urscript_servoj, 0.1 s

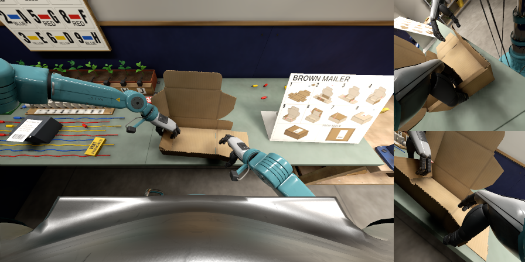R joints -11 30 -30 138 2 -66 42, 313 -115 55, 10 27 -96, 98 12 13, 83, tips 15 -2 124, 21 96 125, 4 96 125. L joints 95 35 -129 97 -64 29 129, 403 134 42, 1 13 -99, 2 99 13, 24, tips 13 -26 124, 19 -64 124, 4 -67 124. Torso joints 473. Base. Head 0 57. Camera 93 0 566, 54 0 -84, 0 -100 0
servoj([-0.2003, 0.5220, -0.5196, 2.4120, 0.0432, -1.1440, 0.7378]) # right
rq_move(34) # right
set_thumb([0.015, -0.002, 0.124]) # right
set_index([0.021, 0.096, 0.125]) # right
set_middle([0.004, 0.096, 0.125]) # right
servoj([1.6534, 0.6109, -2.2503, 1.7008, -1.1195, 0.5068, 2.2517]) # left
rq_move(191) # left
set_thumb([0.013, -0.026, 0.124]) # left
set_index([0.019, -0.064, 0.124]) # left
set_middle([0.004, -0.067, 0.124]) # left
set_torso([0.473])
set_base([0.000, 0.000, 0.0000])
set_head([0.0010, 0.9989])

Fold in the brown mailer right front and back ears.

servoj([-0.1690, 0.4645, -0.4633, 2.3832, 0.0378, -1.2480, 0.7952]) # right
rq_move(35) # right
servoj([1.6417, 0.5950, -2.2576, 1.6813, -1.1222, 0.5059, 2.2582]) # left
rq_move(230) # left
set_thumb([0.020, -0.063, 0.108]) # left
set_index([0.020, -0.042, 0.115]) # left
set_middle([0.005, -0.055, 0.120]) # left
set_base([0.000, 0.000, -0.0001])
